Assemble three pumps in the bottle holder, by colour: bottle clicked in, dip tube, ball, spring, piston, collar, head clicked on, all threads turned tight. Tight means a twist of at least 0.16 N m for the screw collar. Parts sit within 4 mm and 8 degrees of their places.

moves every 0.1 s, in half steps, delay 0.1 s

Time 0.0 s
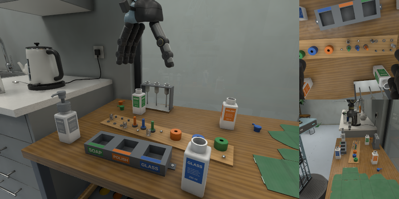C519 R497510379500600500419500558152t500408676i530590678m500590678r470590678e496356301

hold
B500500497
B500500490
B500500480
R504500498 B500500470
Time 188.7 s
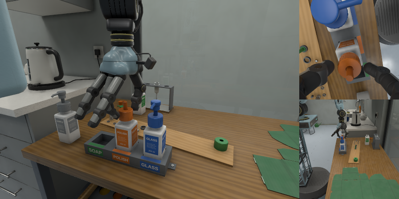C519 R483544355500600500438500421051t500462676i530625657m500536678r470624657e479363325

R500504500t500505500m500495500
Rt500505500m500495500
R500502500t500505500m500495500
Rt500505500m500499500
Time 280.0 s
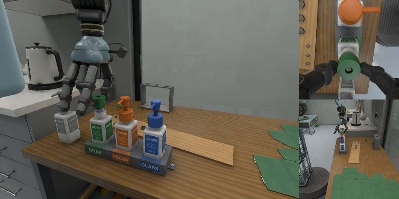C519 R460538363497600499464499407034t500470676i530602674m500527678r470595676e468360324

R498506500
R500506500
R502508500
R502506500
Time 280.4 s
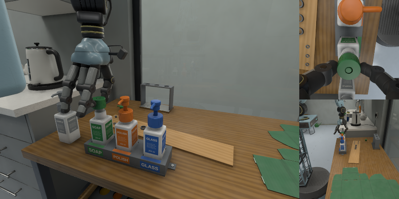C519 R460539363497600499464498407034t500470676i530602674m500527678r470595676e468360325

hold
hold
hold
R504502497501500508500
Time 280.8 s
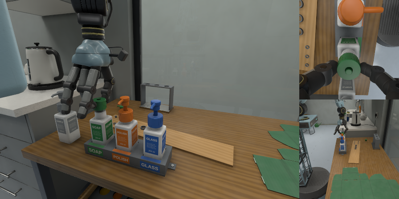C519 R460540363497600499464498407034t500470676i530602674m500527678r470595676e468361325

R508506497502500514500e567510491
R514506496505500520500e585514486
R510506499504500516500e577514486
R504504499504500512500e559512490
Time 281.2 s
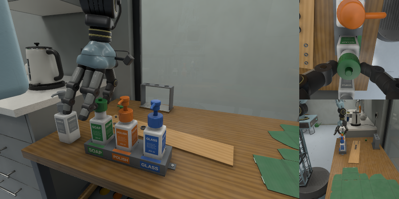C519 R462541362488599501464497407034t500470676i530602674m500527678r470595676e479363324

R500504500e534510495
R498504500500500500500e512506500
R494504501497504494500
R492504501496512488500
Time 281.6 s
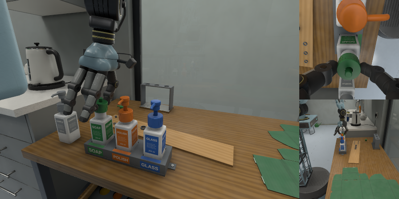C519 R462542362485599502464497407034t500470676i530602674m500527678r470595676e486364323

R492504501494524485500e420490523
R492502501494534483500e418492521
R498502502496544486500e438496517
R498504500497550492500
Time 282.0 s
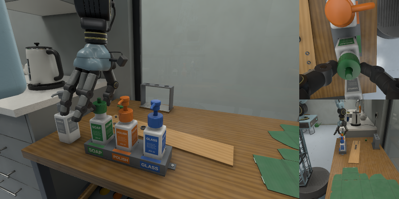C519 R461543362496600500447497415034t500470676i530602674m500527678r470595676e474363327

R500504498498552498500
R500504500500552500500
R500504500500552500500
R500504500500554500500
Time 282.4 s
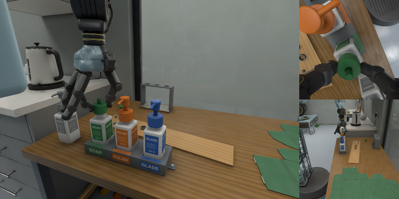C519 R461544362497600500419498441034t500470676i530602674m500527678r470595676e467363329

R498504500500550500500
R500504500500542500500
R500502498500528500500
R500502498500514500500
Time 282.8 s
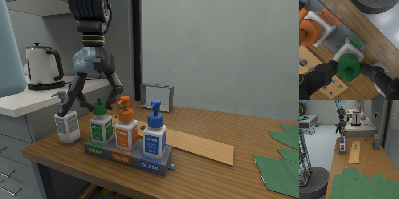C519 R460544363498600501404498471034t500470676i530602674m500527678r470595676e464364330

hold
hold
R500502498500526500500
R500502498500556500500
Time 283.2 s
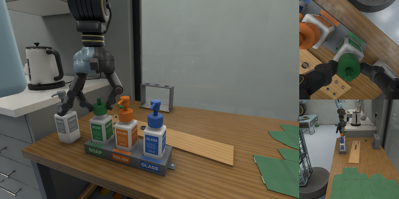C519 R460544363498600501403498476034t500470676i530602674m500527678r470595676e463363330

R498502500500584500500
R498502500500602500500
R500502500500612500500
R500502500500614500500
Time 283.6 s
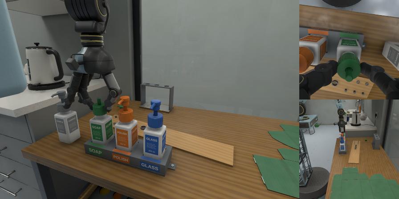C519 R460544363499600502408498538034t500470676i530602674m500527678r470595676e457363330

R500504500500614502500e448506507
R500504500500614502500
R498502500500618500500
R498502500500618500500
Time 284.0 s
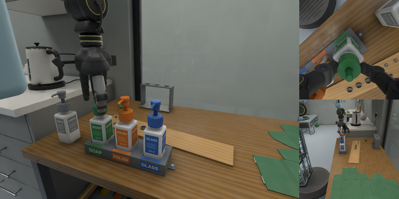C519 R460544363501600503465498594034t500470676i530602674m500527678r470595676e447364331

R500504500500614500500
R500504500500614500500
R500502502500612500500
R500504500500608500500
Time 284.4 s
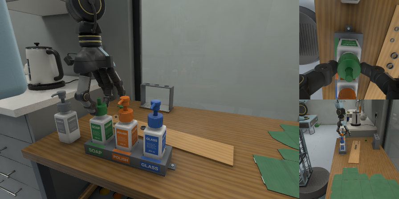C519 R461545363503600501545498589034t500470676i530602674m500527678r470595676e434366332

R502504500500594500500
R502502500500576500500
R500502500500544500500
R500502500500516500500
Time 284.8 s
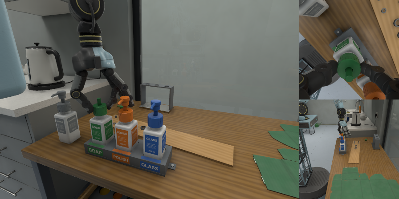C519 R461545363503600499589498546034t500470676i530602674m500527678r470595676e422370333

R500502500500502500500
hold
Rt500509498i500506497m500485496
R500504500t500503499i500502499m500494498
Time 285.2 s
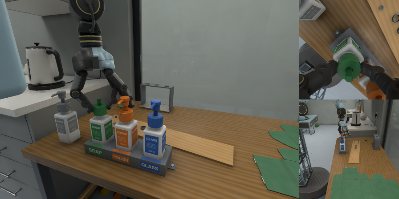C519 R461545363503600499590498543034t500470676i530602674m500527678r470595676e420370333

Rt500499500i500499500m500501500
hold
Rt500499500i500498501
Rt500499500i500497502m500501500
R500504500500496500500t500497500i500501500m500503500r500505497
R500502500500474500500t500493500i500509494m500507500r500512494
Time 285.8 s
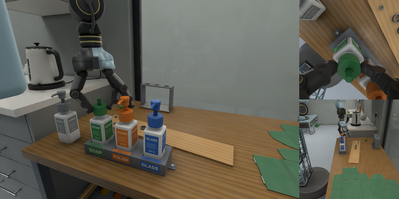C519 R461545363503600499590498543039t500468676i530601675m500530678r470595676e421370334

R502500500500448500500t500491500i500512492m500509500r500520489e530490500
R502498500500422500500t500495500i500516489m500506500r500519488
R500498500500404500500i500513490m500502500r500515489
R500498502500394502500i500509493r500510492
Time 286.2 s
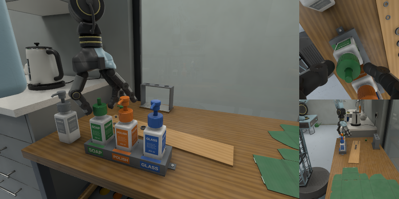C519 R461545363503600500571498570054t500461676i530610669m500537678r470614666e426368334

R500498500500388502500i500505496
R500498500498386500500i500505496r500503497e558488494
R500496500500386500500i500505496
R498496500500386500500i500505496r500501499
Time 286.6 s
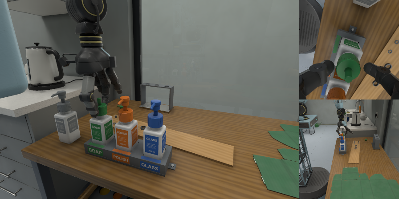C519 R461545363501600501500499600054t500460676i530616664m500538678r470623658e440365332

R502498498500386500500i500505496e542494496
R500498498498388500500i500505496
R498498498498388500500i500505496
R500498500498386498500
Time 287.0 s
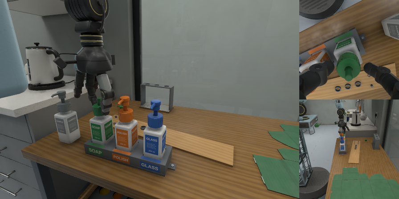C519 R460544363500600501420499560054t500460676i530622659m500538678r470625657e452363331

R502498498500386498500
R500498498500386500500
R502498498500388500500i500502498
R504498499500400500500
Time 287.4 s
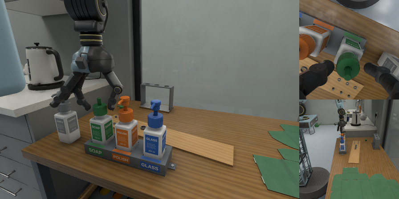C519 R460544363500600500400500491054t500460676i530623659m500538678r470624657e457363330

R500498500500420498500
R500500500500450498500i500503497
R500500500500478500500
hold
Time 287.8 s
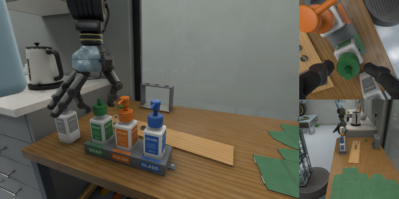C519 R460544363500600500423500437054t500460676i530623659m500538678r470624657e462363330

hold
hold
R498502500t500502500i500502498m500498500
R500504500t500505500m500495500
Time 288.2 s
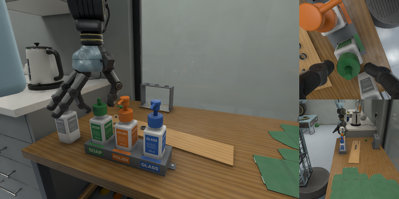C519 R460544363500600500424500435054t500460676i530623659m500538678r470624657e463363329

R500504500
R500504500t500505500m500495500
Rt500505500m500495500
Rt500505500m500495500
